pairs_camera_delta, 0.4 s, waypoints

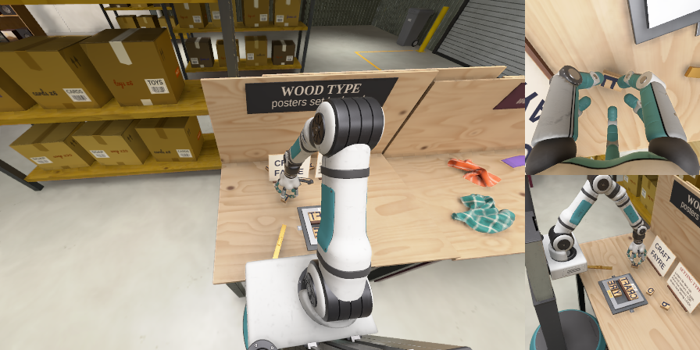R 130 92 922, 0 64 77, -92 30 -24, 50, tips 0 -35 146, 25 -8 146, 16 23 147, -21 29 147, -44 -14 147. Base. Camera 835, 0 -64 -77

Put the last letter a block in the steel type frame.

position x=-49 y=-14 z=+4 rotation rx=-0.1 ry=+16.0 rz=+19.5 grip=+7 thumb thumb_x=+0 thumb_y=-2 thumb_z=+0 index index_x=+10 index_y=-3 index_z=+0 middle middle_x=+5 middle_y=+7 middle_z=+0 ring ring_x=+0 ring_y=+0 ring_z=+0 little little_x=+10 little_y=+3 little_z=+0 | base forward=+0 left=+0 turn_left=+0.0
